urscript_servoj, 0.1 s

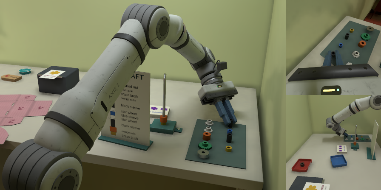R joints 1 51 71 -41 90 -46, 636 -153 24, -41 -65 -64, -84 53 0, 13. Torso joints 357. Camera -267 -440 483, 77 51 -38, 56 -83 0
servoj([0.0125, 0.8860, 1.2426, -0.7122, 1.5738, -0.8080])
rq_move(226)
set_torso([0.357])

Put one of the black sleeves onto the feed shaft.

servoj([0.0120, 0.8765, 1.2438, -0.7115, 1.5792, -0.8132])
rq_move(235)
